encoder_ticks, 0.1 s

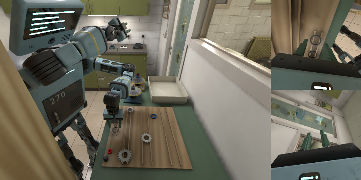R joints 130 -12 -82 73 108 -8 67, 322 356 579, 3 100 2, -54 0 84, 29. L joints 90 22 -93 107 -101 86 18, 383 49 60, 0 0 -100, -92 -40 0, 54. Torso joints 507. Base. Camera 715 -392 688, -34 76 -55, 91 41 1
3526,1910,1116,2881,3280,1955,2807,29,3074,2303,992,3264,904,3032,2256,54,507,0,0,2048

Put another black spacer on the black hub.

3525,1910,1117,2881,3280,1955,2806,29,3068,2304,989,3263,897,3027,2257,54,507,0,0,2048
